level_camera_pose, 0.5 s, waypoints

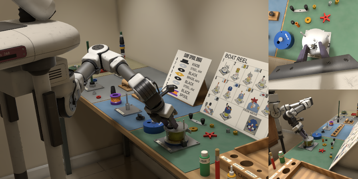R 91 656 1525, 40 81 42, 72 0 -69, 36. Camera 744, -2 31 95, 100 8 0
R523664631540581542572500431036

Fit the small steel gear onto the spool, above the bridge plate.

R525646632542581541570500428032
